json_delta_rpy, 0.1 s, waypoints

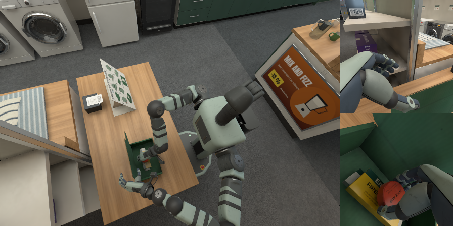R 478 13 68, 1 -1 -100, 100 1 1, 52, tips 13 10 105, 17 76 107, 3 73 105, -11 71 102. L 563 97 351, 7 -77 -63, -99 -1 -10, 68, tips 13 1 104, 18 -79 105, 3 -80 105, -11 -80 102. Base. Camera 466 183 1197, -21 -37 -91, -94 32 9

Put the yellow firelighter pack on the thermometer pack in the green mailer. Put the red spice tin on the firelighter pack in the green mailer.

{"right": {"position": {"x": 0.0, "y": 0.0, "z": -14.0}, "rotation": {"roll": -0.4, "pitch": 0.2, "yaw": 0.0}, "grip": 0.47, "thumb": {"thumb_x": 0.3, "thumb_y": 11.2, "thumb_z": -1.1}, "index": {"index_x": 0.1, "index_y": 0.7, "index_z": -0.1}, "middle": {"middle_x": 0.6, "middle_y": -10.4, "middle_z": -1.4}, "ring": {"ring_x": 0.0, "ring_y": 1.2, "ring_z": 0.0}}, "left": {"position": {"x": 0.2, "y": 0.9, "z": 0.2}, "rotation": {"roll": 0.0, "pitch": 0.0, "yaw": 0.1}, "thumb": {"thumb_x": -0.2, "thumb_y": 0.0, "thumb_z": 0.0}, "index": {"index_x": 0.0, "index_y": -0.2, "index_z": 0.0}, "middle": {"middle_x": 0.0, "middle_y": -0.2, "middle_z": 0.0}, "ring": {"ring_x": 0.0, "ring_y": -0.2, "ring_z": 0.0}}, "base": {"forward": -0.4, "left": 0.1, "turn_left": 0.0}}
